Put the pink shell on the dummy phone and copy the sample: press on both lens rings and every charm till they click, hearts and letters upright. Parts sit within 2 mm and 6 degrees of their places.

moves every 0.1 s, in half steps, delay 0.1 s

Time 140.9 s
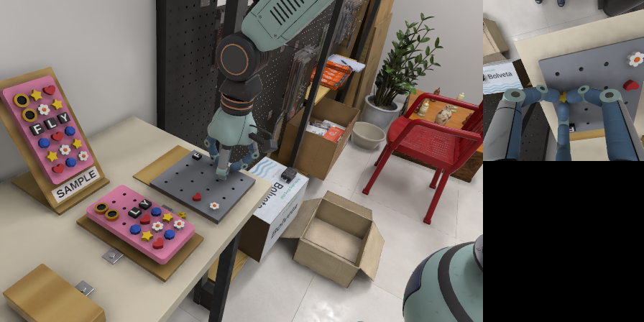C537 R508611387500600500405500468012t500485633i511507633m488507632e559483361

R497478497
R484464485
R467452473
R447458457
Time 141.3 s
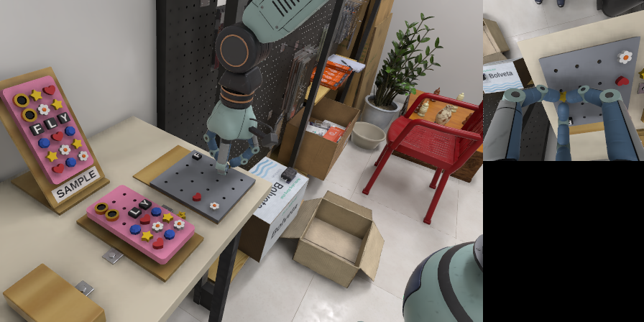C537 R506605384500600500405500468012t500485633i511507633m488507633e561480357

R431472444
R421488434
R418496431498500500500
R418500431
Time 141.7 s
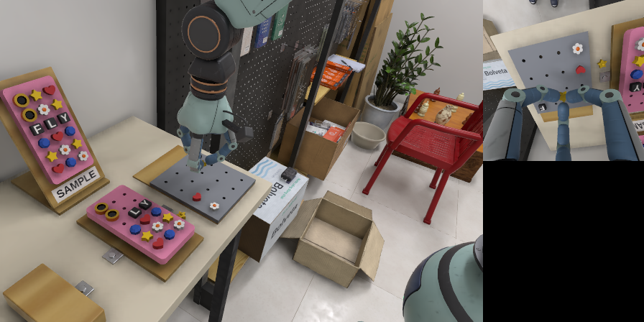C537 R493600374500600501405500469012t500485633i511507633m488507633e556482353

R418502431t500508495i492493493m509495495
R428502439500500500500t500507495i493494493m507496495
R439504449
R457506465
